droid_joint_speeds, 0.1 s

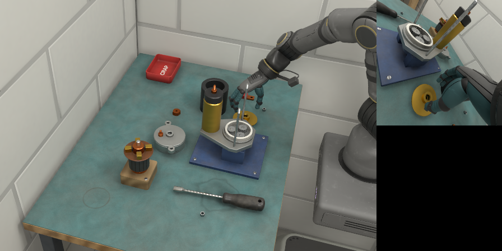R joints -35 17 -70 129 71 50 -112, 407 -98 56, 0 0 -100, 88 47 -1, 52, tips 13 7 105, 18 72 105, 4 72 106. Torso joints 465. Base. Camera 320 977 901, 18 -73 -66, -96 -27 4

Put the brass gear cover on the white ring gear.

[0.02, 0.02, 0.04, 0.03, 0.05, -0.02, -0.05, 0.35, 0.000, 0.000, 0.000, 0.000, 0.000, 0.000, 0.000, 0.000, 0.000, 0.000, 0.000, 0.000, 0.00]
